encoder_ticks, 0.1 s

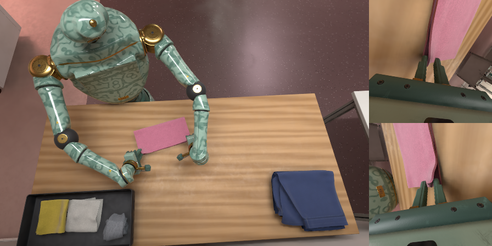R joints 83 7 -94 49 -91 107 -77, 480 -5 33, -58 37 -73, 77 -4 -64, 16. L joints 85 25 -93 48 155 -141 -13, 503 265 32, -62 2 -79, -79 3 62, 16. Torso joints 279. Base. Camera 798 130 1108, -34 13 -93, 35 94 0
2994,2129,980,2606,1009,3268,1173,16,3012,2330,990,2592,3807,447,1898,16,279,0,0,2048

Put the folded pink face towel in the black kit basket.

3007,2108,972,2557,1011,3297,1137,16,3022,2301,986,2533,3825,421,1887,16,279,0,0,2048
